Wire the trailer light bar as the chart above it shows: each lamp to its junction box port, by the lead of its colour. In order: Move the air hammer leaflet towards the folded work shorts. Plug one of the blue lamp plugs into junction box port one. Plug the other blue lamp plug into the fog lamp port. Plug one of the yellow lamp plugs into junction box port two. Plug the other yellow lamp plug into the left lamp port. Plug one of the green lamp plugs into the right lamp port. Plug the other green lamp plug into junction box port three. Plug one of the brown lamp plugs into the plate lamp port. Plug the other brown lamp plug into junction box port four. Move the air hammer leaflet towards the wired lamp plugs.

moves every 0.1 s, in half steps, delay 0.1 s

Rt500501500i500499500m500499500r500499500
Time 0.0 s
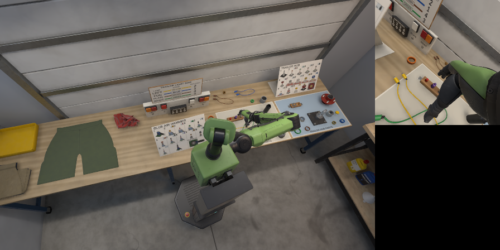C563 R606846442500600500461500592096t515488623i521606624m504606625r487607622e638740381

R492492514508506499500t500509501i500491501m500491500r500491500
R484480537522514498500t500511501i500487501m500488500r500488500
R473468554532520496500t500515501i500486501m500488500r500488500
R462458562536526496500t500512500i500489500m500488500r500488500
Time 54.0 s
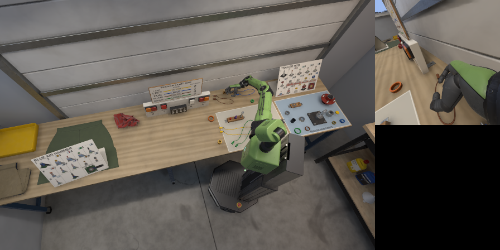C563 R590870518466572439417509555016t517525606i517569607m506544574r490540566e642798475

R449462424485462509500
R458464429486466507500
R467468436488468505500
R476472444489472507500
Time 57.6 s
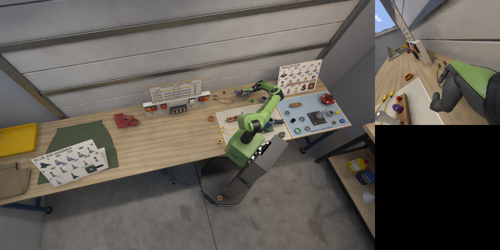C563 R618875512456560433419506558016t517525606i517569607m506544574r490540566e664806473

R500546502e500546500
R500548502e500546500
R500546502e500546500
R500538502e500544502
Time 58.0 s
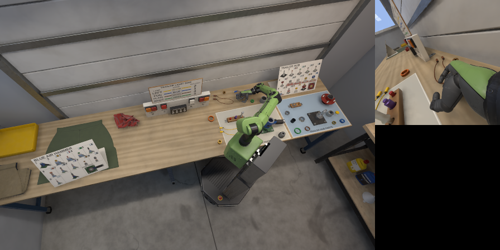C563 R618884512456560433419506558016t517525606i517569607m506544574r490540566e664815473

R500526502e498532501
hold
R500500498
hold
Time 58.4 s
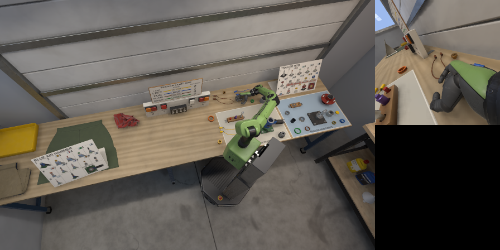C563 R618890512457559432418506557016t517525606i517569607m506544574r490540566e664822473

hold
hold
E497497
E479480
E450454
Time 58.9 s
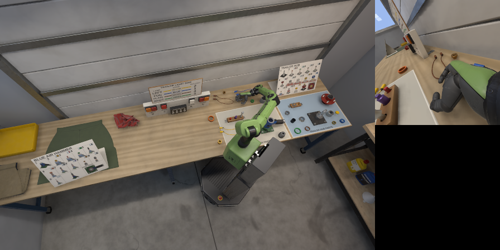C563 R618890512457559432418506557016t517525606i517569607m506544574r490540566e664822473

E423429
E412419
E425431
E453457
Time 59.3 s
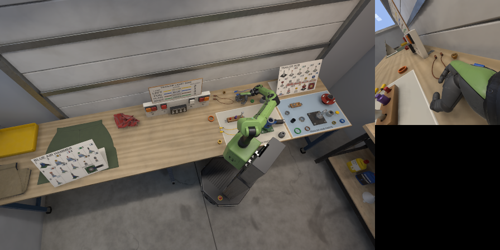C563 R618890512457559432418506557016t517525606i517569607m506544574r490540566e664822473

hold
hold
hold
hold
